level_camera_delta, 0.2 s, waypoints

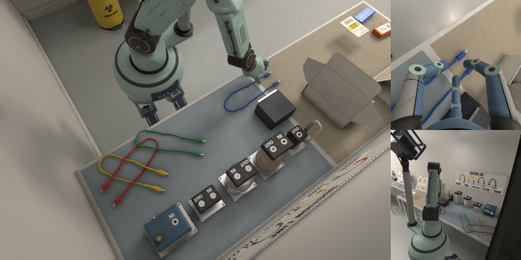R 270 932 699, 47 81 34, 83 -28 -49, 34, tips 0 -25 146, 22 13 147, -22 13 147. Base. Camera 991, -1 91 41, 100 2 0

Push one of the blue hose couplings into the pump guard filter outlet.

R500502500499498499490t500502500i498499500m502499500 B499500500
